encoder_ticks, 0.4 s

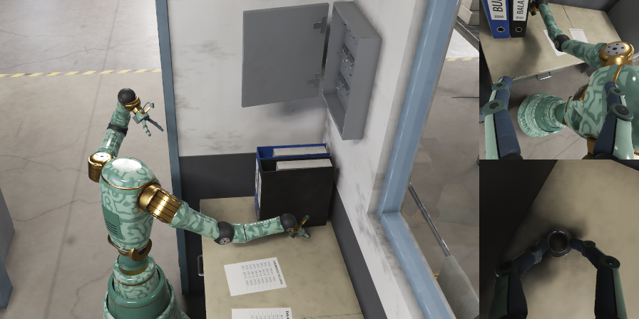R joints 43 23 33 55 16 -63 60, 517 -472 17, 63 -14 -77, -22 -97 0, 18, tips 0 -15 96, 0 14 96. L joints 86 40 -15 127 -56 92 -51, 244 68 426, 2 -82 -58, -88 -28 37, 83, tips 0 50 96, 0 -49 97. Torso joints 317. Camera -790 -1164 1519, 62 49 -61, 63 -78 1
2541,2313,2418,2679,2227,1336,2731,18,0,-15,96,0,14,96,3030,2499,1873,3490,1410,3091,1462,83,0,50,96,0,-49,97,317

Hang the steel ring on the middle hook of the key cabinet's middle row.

2557,2319,2410,2753,2213,1249,2759,4,0,-11,95,0,4,92,3030,2500,1874,3491,1411,3091,1463,83,0,50,96,0,-49,97,317
